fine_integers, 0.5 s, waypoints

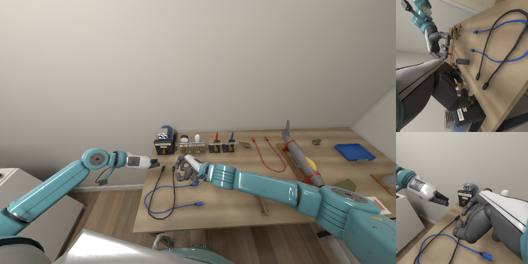R 366 164 138, -27 69 -67, 91 41 5, 7, tips 18 31 106, 18 63 107, 6 43 74. L 400 300 111, 57 1 -82, -11 99 -6, 8, tips 17 -30 106, 18 -64 108, 6 -43 75. Base. Head 12 44. Camera 113 17 640, 70 15 -70, 21 -98 0
36570,16411,13771,-12783,-20235,-6328,706,1775,3101,10603,1778,6283,10739,603,4331,7431,40009,29995,11095,-1647,25319,-356,829,1740,-3027,10620,1798,-6376,10804,620,-4336,7456,0,0,0,2104,7694

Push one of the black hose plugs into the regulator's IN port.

48536,14428,19878,-12799,-20226,-6334,782,1832,2975,10596,1735,6407,10763,535,4347,7421,42122,21933,4472,-4732,25649,563,755,1747,-3067,10650,1754,-6401,10755,646,-4341,7469,9,-50,1,2066,7691
